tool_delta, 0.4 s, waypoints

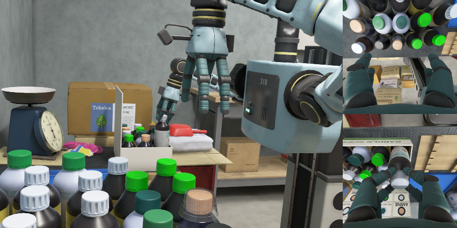R -19 274 1417, -26 96 -6, 24 1 -97, 11, tips 19 -13 130, 19 13 130, -19 14 130, -19 -15 130. L 64 89 652, 0 100 0, -21 0 98, 112, tips 19 66 131, 19 -66 131, -19 -66 131, -19 66 131. Base. Camera 1226, 1 18 98, 100 -6 0

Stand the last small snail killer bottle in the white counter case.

R517500563499495500489t499507497i500486494m500488495r500515494 L499500500500500500500 B500500500
